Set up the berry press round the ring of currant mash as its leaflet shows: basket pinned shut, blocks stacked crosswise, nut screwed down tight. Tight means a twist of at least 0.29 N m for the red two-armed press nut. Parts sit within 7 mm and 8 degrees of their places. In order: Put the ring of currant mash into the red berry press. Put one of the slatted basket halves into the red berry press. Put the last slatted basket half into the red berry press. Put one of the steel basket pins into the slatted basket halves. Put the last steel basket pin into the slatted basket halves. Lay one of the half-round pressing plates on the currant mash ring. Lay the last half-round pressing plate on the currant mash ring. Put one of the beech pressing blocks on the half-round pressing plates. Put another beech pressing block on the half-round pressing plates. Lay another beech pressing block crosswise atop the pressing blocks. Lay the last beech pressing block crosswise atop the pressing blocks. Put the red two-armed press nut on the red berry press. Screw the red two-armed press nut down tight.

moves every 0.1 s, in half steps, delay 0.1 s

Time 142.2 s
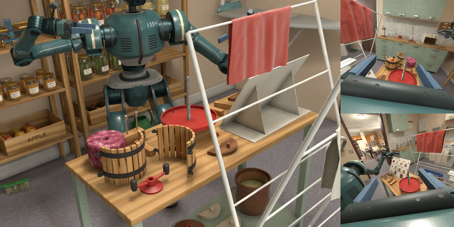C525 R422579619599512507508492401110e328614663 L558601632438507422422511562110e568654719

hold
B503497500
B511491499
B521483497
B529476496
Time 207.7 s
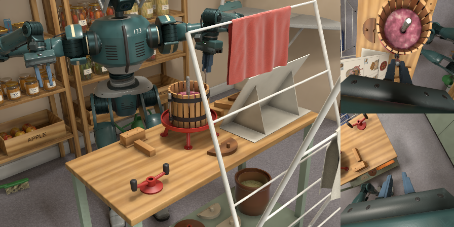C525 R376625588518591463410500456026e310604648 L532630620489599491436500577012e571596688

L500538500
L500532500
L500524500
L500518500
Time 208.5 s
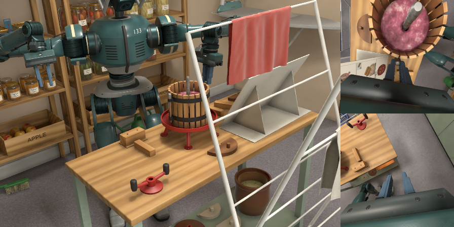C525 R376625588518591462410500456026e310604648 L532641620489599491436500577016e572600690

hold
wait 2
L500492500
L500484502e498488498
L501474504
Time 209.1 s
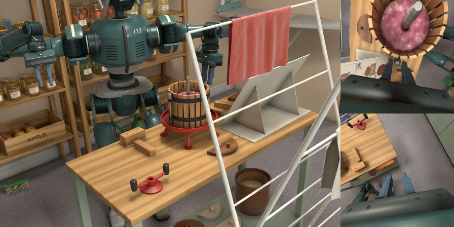C525 R376625588518591462410500456026e310604648 L532641620489599491436500577023e572600690

L505468507500498500500
L515472520500490498500
L527484535502484498519
L540504553502478498500
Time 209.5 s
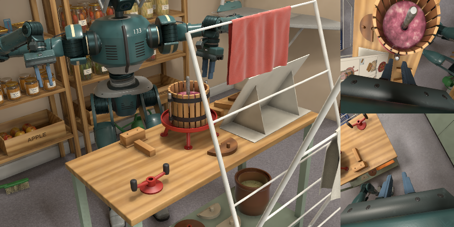C525 R376625588518591463410500456026e310604648 L534635622489599490434500575023e572598692

L550522568504472497500
L556534579504468497500
L558538583504466497500
L560538582506464497500
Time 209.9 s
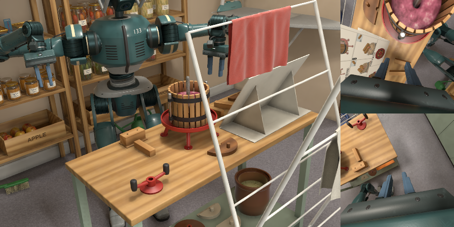C525 R376625588518591463410500456026e310604648 L544639636493599490420500560042e572604709

L560538582506464497500
L560540582504466497500e462532590
L558540585506466497500e458532587
L558538583506466497500e455526579
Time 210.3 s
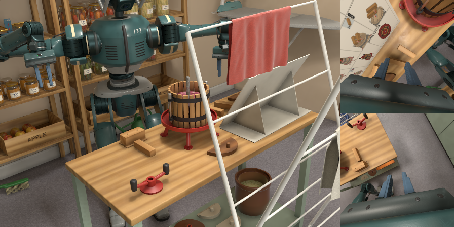C525 R376625588518591463410500456026e310604648 L557648654497600492407500537042e566610731

L558538583506466499500e453518569
L560540584506464499500e451518566
L560538582506466499500
L558538583504466499500
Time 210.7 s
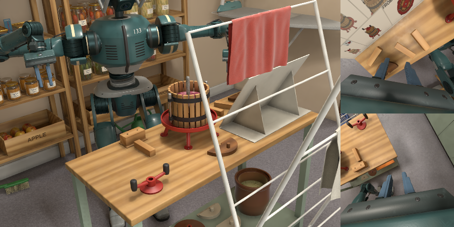C525 R376625588518591463410500456026e310604648 L570657672499600495401499511042e555615747

L556538581504466499500
L551534574506470499500e466506533
L543528563504474499500e477508520
L531520544502480500500e484506512
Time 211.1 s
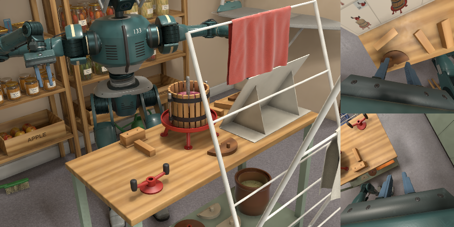C525 R376625588518591462410500456026e310604648 L582665690499600498401499486042e547616756

L520512527502488498500
L510506513502494498500
hold
L500500500
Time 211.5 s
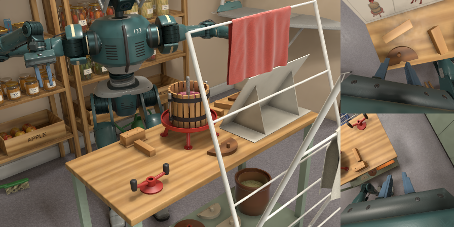C525 R376625588518591462410500456026e310604648 L587668697500600500403500476042e544617758

hold
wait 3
L498508500
L496518501
L492532501500502500500
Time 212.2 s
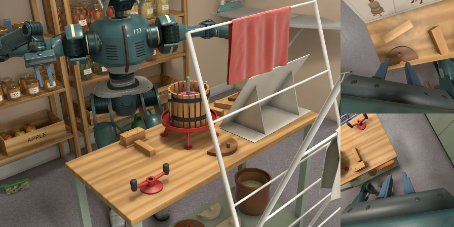C525 R376625588518591462410500456026e310604648 L587669697500600500403500476042e544617758

L492544499e494510503
L492554499e496514501
L494556501
L498548502
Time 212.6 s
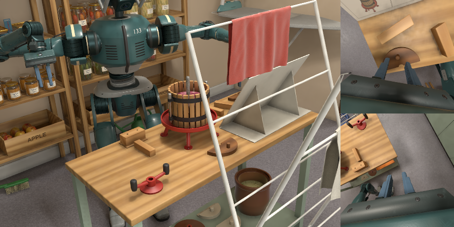C525 R376625588518591463410500456026e310604648 L585678696500600500403500477042e543619758

L500536500
L500524500
L500514500
hold
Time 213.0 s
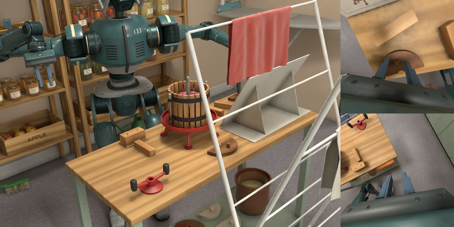C525 R376625588518591462410500456026e310604648 L584686697500600500403500476042e544619758

hold
L500500500500500500460
L500500500500500500460
L500500500500500500461
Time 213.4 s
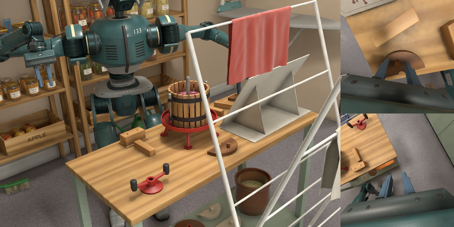C525 R376625588518591462410500456026e310604648 L585687697500600500403500476039e544619758

hold
hold
hold
hold
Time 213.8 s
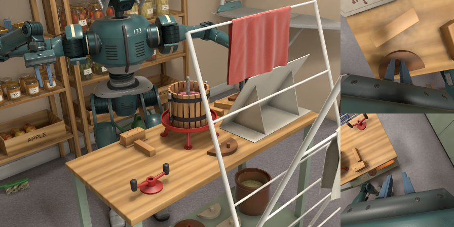C525 R376625588518591462410500456026e310604648 L585687697500600500403500476013e544619758

hold
L500492500
L500484500
L496474499500504500500e498502500
L493462495500508502500e500498500
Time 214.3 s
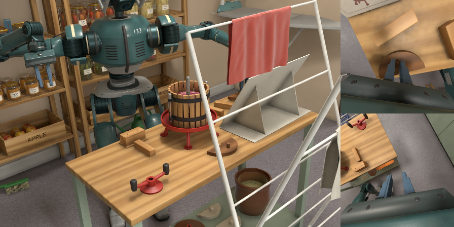C525 R376625588518591462410500456026e310604648 L584685697500600500403500477013e544618758

L488452490500516502500e502492500
L484450484500524500500e504492497
L479448479500530500500e506492497
L477448477500534500500e509494493
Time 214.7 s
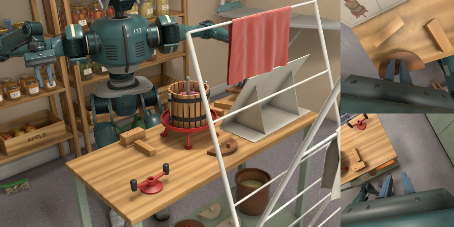C525 R376625588518591462410500456026e310604648 L582674694500600500400500491013e543618758

L474450475502536500500e511494492
L474450475500536500500e511494492
L474450475500536502500e515492490
L474450475500536502500e518484485
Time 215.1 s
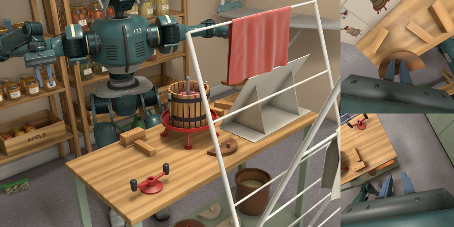C525 R376625588518591463410500456026e310604648 L576663689500600500402500518013e545616757

L474450473500538500500e517464490
L472450474500538500500e518454485
L472450476500536502500e518456487
Re500498502 L474450475500536502500e518466483
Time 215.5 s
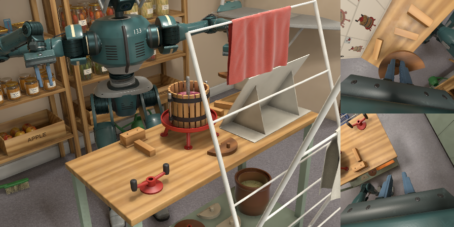C525 R376625588518591462410500456026e310604648 L570652683500600500411500545013e549610754

L474452475500536500500e517472479
L474450473500536500500e517468479
L474450475500536500500e515464480
L472450476500538502500e515464478
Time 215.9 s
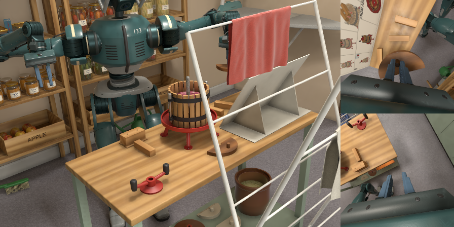C525 R376625588518591462410500456026e310604648 L565641678500600500427500568013e553602750

L474450475500538502500e517470475
L474450475500536500500e516472473
L474450475500536500500e516472471
L474450475500536502500e516472471
